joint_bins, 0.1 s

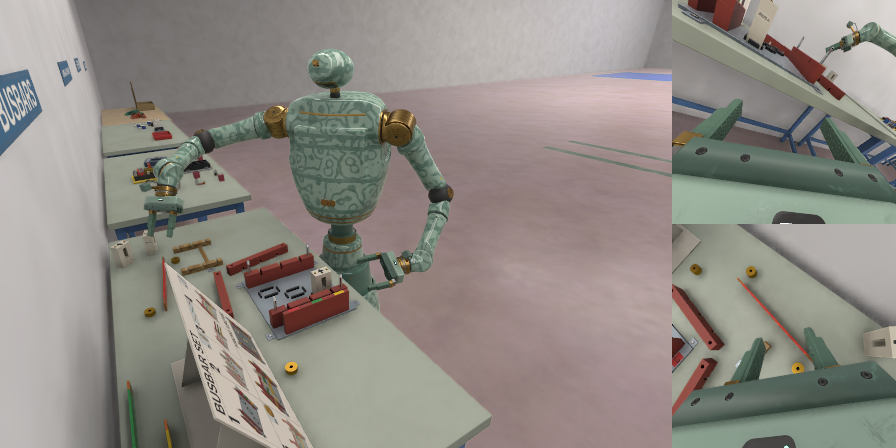R joints 59 69 -63 91 -122 57 -7, 565 -424 996, 57 14 -81, 24 -97 0, 55. L joints -18 31 -11 87 -55 59 -124, 327 206 826, 58 -81 -7, -76 -57 33, 110. Torso joints 390. Base. Camera 1362 511 1532, -84 -33 -43, -36 93 -2

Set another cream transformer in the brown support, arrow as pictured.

127 129 130 115 137 125 119 128 128 128 128 128 128 128 128 255 128 128 128 128
